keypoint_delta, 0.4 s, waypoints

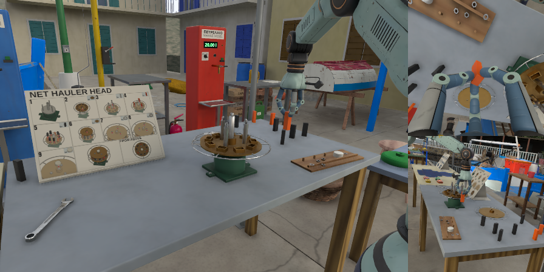R 327 217 969, -2 100 0, -93 -1 -38, 17, tips 0 -12 143, 18 7 145, -17 6 145. Base. Camera 403, 1 31 95, 100 -2 0

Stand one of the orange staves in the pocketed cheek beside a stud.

R381470403486500488510500509t500501499i490498496m511498495
